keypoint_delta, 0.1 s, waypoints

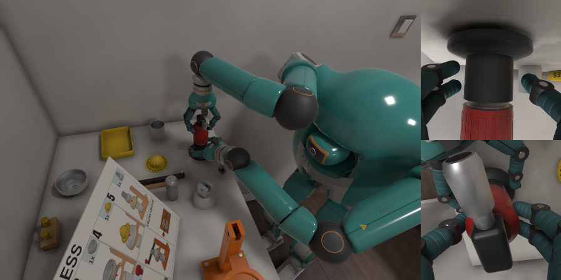R 0 536 640, 1 100 -1, -99 1 -17, 44, tips 0 -30 145, 12 30 146, -12 31 146. L 1 622 632, -46 51 73, -85 0 -53, 66, tips 0 42 145, 12 -41 147, -12 -41 146. Camera 666, 4 68 73, 100 -6 0

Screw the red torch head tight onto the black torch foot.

R500497499469501527529500475t500531488i500477493m500475493 L500500500511500506490500493t500490500i500510500m500510500
